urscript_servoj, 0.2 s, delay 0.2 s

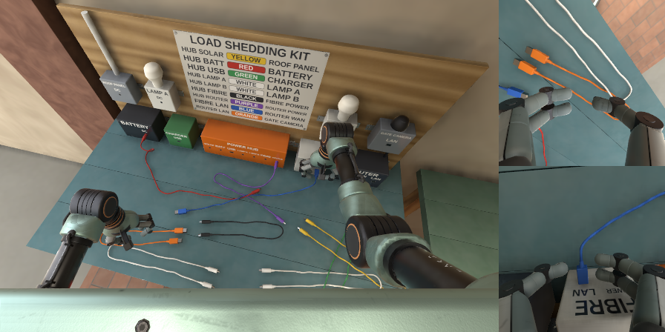R joints 27 1 57 1 -84 -76, 548 -238 44, -2 1 -100, 25 97 1, 36, tips 0 -27 130, 12 25 130, -12 26 130. L joints -17 25 108 24 -90 -52, 332 342 71, 0 0 -100, -51 86 0, 26, tips 0 22 129, 12 -21 130, -12 -21 130. Torso joints 910. Base. Head 0 58. Camera 122 1 816, 52 0 -85, 0 -100 0
servoj([0.4661, 0.0089, 0.9863, 0.0230, -1.4724, -1.3211]) # right
rq_move(183) # right
set_thumb([0.000, -0.027, 0.130]) # right
set_index([0.012, 0.025, 0.130]) # right
set_middle([-0.012, 0.026, 0.130]) # right
servoj([-0.2895, 0.4316, 1.8928, 0.4122, -1.5779, -0.9029]) # left
rq_move(202) # left
set_thumb([0.000, 0.022, 0.129]) # left
set_index([0.012, -0.021, 0.130]) # left
set_middle([-0.012, -0.021, 0.130]) # left
set_torso([0.910])
set_base([0.000, 0.000, 0.0000])
set_head([0.0008, 1.0202])

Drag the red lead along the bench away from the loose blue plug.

servoj([0.2381, 0.0088, 1.3876, 0.0427, -1.7404, -1.3288]) # right
rq_move(180) # right
set_thumb([0.000, -0.028, 0.130]) # right
set_index([0.012, 0.027, 0.130]) # right
servoj([-0.0130, 0.3194, 1.6292, 0.3150, -1.6148, -0.4335]) # left
set_thumb([0.000, 0.022, 0.130]) # left
set_middle([-0.012, -0.021, 0.131]) # left
set_base([0.000, 0.000, 0.0003])
set_head([-0.0015, 1.0184])
